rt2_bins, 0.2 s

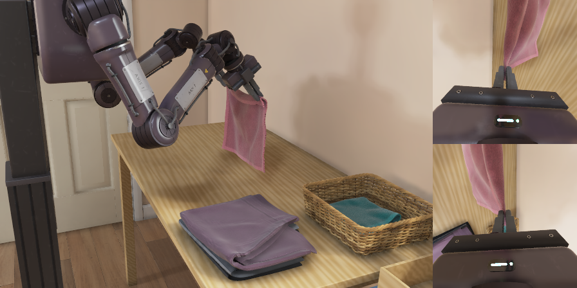R 573 -90 309, 61 0 -79, 79 0 61, 5. L 573 153 309, 61 0 -79, -79 0 -61, 5. Base. Camera -103 -1294 623, 38 86 -33, 91 -40 1

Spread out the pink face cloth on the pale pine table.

0 122 128 128 128 129 128 248 121 129 127 128 130 128 255 128 128 128
